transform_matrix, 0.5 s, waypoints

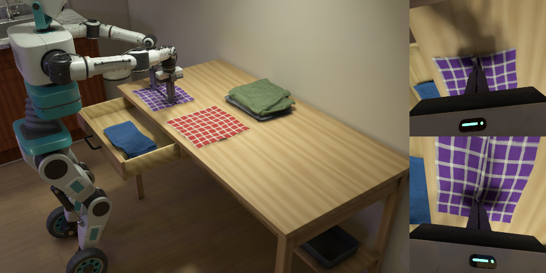R 586 -55 813, 1 0 -100, 100 1 1, 2. L 584 135 813, 0 0 -100, 100 1 0, 2. Base. Camera -255 -1770 1771, 44 73 -53, 85 -53 -2
right matrix: -0.007 1.000 0.005 0.586 1.000 0.007 0.004 -0.055 0.004 0.005 -1.000 0.813; gripper: 0.002
left matrix: -0.007 1.000 0.004 0.584 1.000 0.007 -0.003 0.135 -0.003 0.004 -1.000 0.813; gripper: 0.002
base: 0.000 0.000 0.000

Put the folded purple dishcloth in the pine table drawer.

right matrix: -0.008 1.000 0.004 0.586 1.000 0.008 0.002 -0.053 0.002 0.004 -1.000 0.836; gripper: 0.001
left matrix: -0.007 1.000 0.002 0.584 1.000 0.007 -0.002 0.134 -0.002 0.002 -1.000 0.836
